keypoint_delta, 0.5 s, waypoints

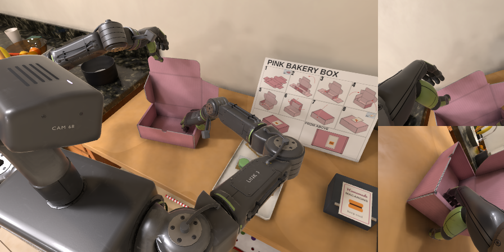R -17 696 687, 11 95 28, -94 1 33, 72, tips 15 3 124, 20 90 125, 4 89 125, -13 88 122, -27 88 109. L -119 368 766, 31 89 34, -29 43 -86, 36, tips 16 -21 124, 21 -72 125, 4 -72 126, -12 -72 121, -27 -75 109. Base. Camera 714, -5 69 72, 100 7 0

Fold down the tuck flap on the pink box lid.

R499510501502498498511503495t500502500i503497501m500501500r500502500l500504499 L512540528503498501500503493t500500500i500500500m500500500r500500500 B500500500
